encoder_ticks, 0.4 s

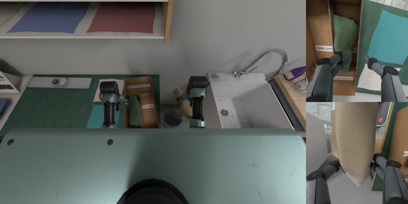R joints 0 -4 111 -4 -110 -98, 408 -221 192, 0 1 -100, -12 99 1, 55, tips 0 -42 145, 12 30 147, -12 30 147. L joints -5 -5 113 -5 -109 -84, 384 218 182, 0 0 -100, -15 99 0, 29, tips 0 24 145, 12 -23 146, -12 -23 147. Torso joints 936. Base. Head 0 66. Camera 114 0 854, 41 0 -91, 0 -100 0
2048,2005,3306,2006,791,932,55,0,-42,145,12,30,147,-12,30,147,1994,1990,3339,1986,811,1096,29,0,24,145,12,-23,146,-12,-23,147,936,0,0,2048,2048,2797

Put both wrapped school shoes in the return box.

2047,2005,3308,2006,790,932,40,0,-21,141,12,12,142,-12,14,143,1993,1989,3341,1986,811,1096,30,0,24,145,12,-23,147,-12,-24,146,936,-1,18,2048,2048,2797
